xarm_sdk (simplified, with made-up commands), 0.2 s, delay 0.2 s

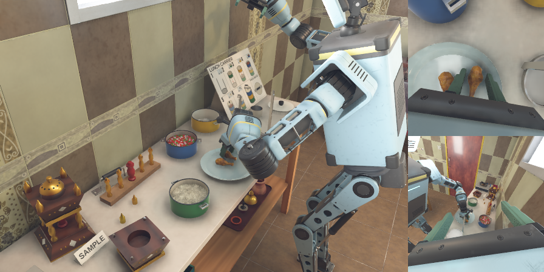R 529 -108 546, -21 94 -27, 87 31 40, 110. L 421 247 28, 33 -10 -94, -30 -95 0, 44. Base. Camera -143 1324 846, 46 -72 -52, -84 -54 0
right.set_servo_cartesian([529.0, -108.2, 546.4, 123.8, -61.5, 162.1])
right.set_gripper_position(850)
left.set_servo_cartesian([420.7, 247.5, 28.2, -179.8, -20.4, -17.4])
left.set_gripper_position(343)
base.move(0.0, 0.0, 0.0)

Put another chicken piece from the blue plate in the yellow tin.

right.set_servo_cartesian([528.9, -108.3, 546.4, 123.8, -61.5, 162.2])
left.set_servo_cartesian([420.3, 247.5, 20.8, -179.7, -20.4, -17.4])
base.move(-0.1, -0.1, 0.0)
